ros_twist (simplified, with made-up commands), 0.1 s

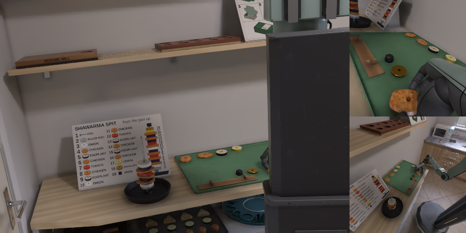R 521 20 891, -27 23 -93, 60 80 2, 32, tips 21 20 135, 21 91 135, 8 53 82, -13 48 73. Base. Camera -1034 226 1617, 95 13 -28, 11 -99 -9

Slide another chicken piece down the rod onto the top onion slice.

twist: {linear: {x: 0.001, y: 0.038, z: 0.148}, angular: {x: -0.03, y: 0.02, z: -0.08}}
gripper: {position: 0.018}
thumb: {thumb_x: 0.000, thumb_y: 0.000, thumb_z: 0.000}
index: {index_x: 0.000, index_y: 0.000, index_z: 0.000}
middle: {middle_x: 0.000, middle_y: 0.000, middle_z: 0.000}
ring: {ring_x: 0.000, ring_y: 0.000, ring_z: 0.000}
cmd_vel: {linear: {x: 0.000, y: 0.000}, angular: {z: 0.00}}
